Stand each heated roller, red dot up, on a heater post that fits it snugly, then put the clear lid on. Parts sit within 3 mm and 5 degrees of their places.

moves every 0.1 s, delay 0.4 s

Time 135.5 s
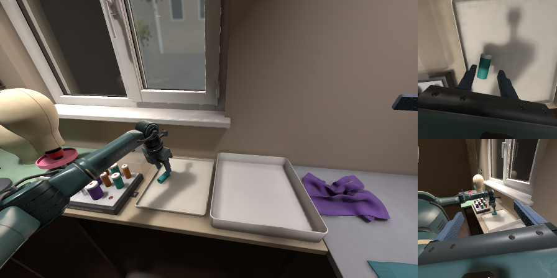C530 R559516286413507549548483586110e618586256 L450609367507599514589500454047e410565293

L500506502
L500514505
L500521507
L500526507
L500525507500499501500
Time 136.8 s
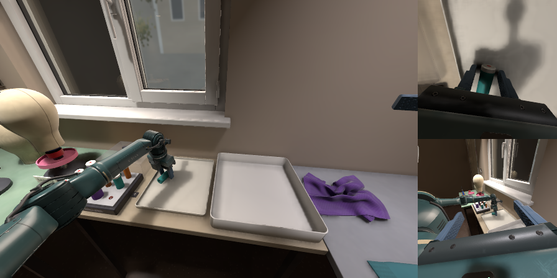C530 R559516286413507549548483586110e618586256 L450622371506599512590500456047e417568295

hold
hold
hold
hold
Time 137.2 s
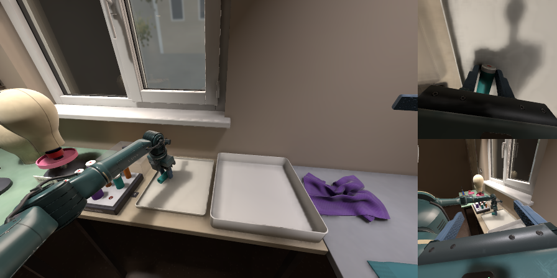C530 R559516286413507549548483586110e618586256 L450622371506599512590500456032e417568295

hold
L501494501502500497500
L502486501504500495500
L502474502507500490500
L503463502509500486500
L503456503511500483500
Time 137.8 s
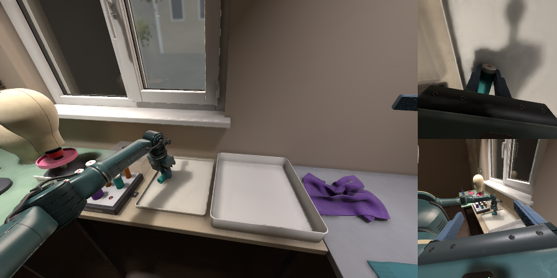C530 R559516286413507549548483586110e618586256 L450622371506599513590500456028e417568295

L504454503511501483500
L504454503511502483500
L504455502512502484500
L504461502513502484500
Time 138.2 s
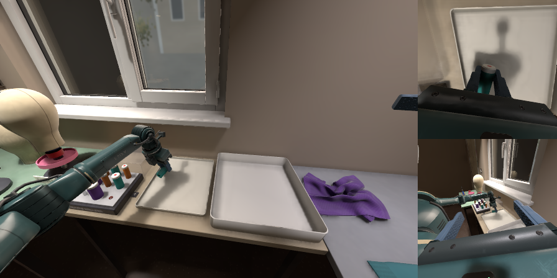C530 R559516286413507549548483586110e618586256 L451610372521595523589491455028e409568292

L503469502513503485500
L503480503513503485500
L503489503514503485500
L503495502515503486500
